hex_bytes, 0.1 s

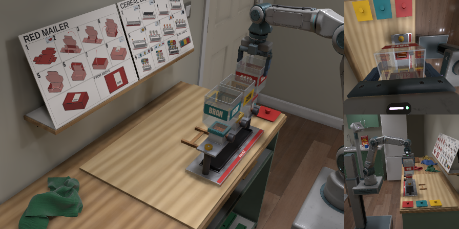R 340 631 1348, -1 100 0, 84 1 -55, 100. Base. Camera 967, 2 54 84, 100 -4 0

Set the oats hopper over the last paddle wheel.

7CA80284380080080025B800800800
